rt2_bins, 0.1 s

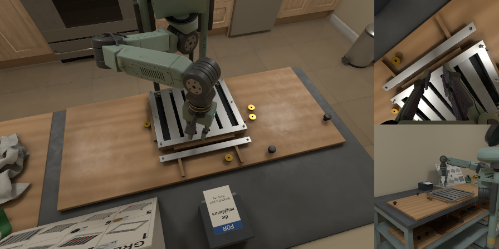R 692 -54 970, 0 -1 -100, -58 -82 0, 26. Base. Camera 1026 -164 1556, -54 12 -84, 24 97 -1

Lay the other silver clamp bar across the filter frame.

0 130 134 128 127 128 166 199 128 128 128
